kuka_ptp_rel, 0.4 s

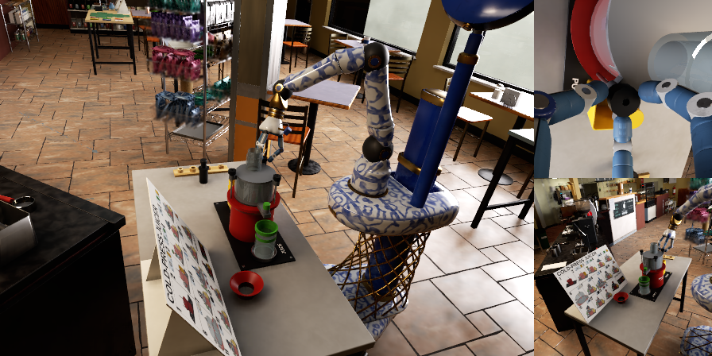R joints 4 11 -27 115 35 53 -33, 469 -112 274, 30 27 -91, 92 -33 20, 31, tips 0 -23 146, 20 13 146, -21 12 147. Torso joints 490. Base. Camera 924 1012 878, -34 -80 -50, -94 34 9

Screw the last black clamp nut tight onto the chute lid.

PTP_REL {A1 7.07, A2 12.45, A3 6.25, A4 -17.74, A5 -6.11, A6 21.94, A7 -37.12}
GRIP(32.5)
SET_thumb({thumb_x 0.0, thumb_y -1.2, thumb_z 0.0})
